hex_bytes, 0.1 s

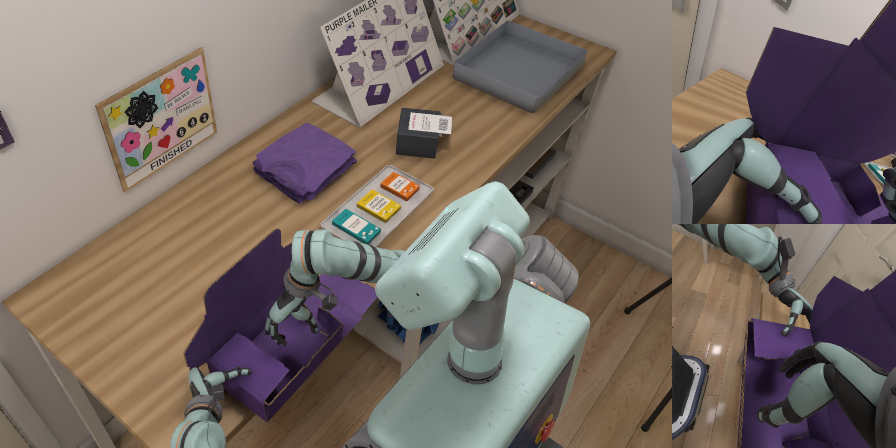R -71 1048 692, 31 95 -5, -94 29 -20, 51, tips 13 8 105, 18 70 105, 4 72 105. L -210 1095 665, 56 29 78, 83 -12 -55, 81, tips 13 15 100, 17 -78 106, 3 -90 105. Base. Camera 1974, 0 73 68, 100 0 0

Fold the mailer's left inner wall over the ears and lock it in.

8348537EE7B47BF735553800800800800800800800800800800800800800800800000800800800800800800800800800800800800
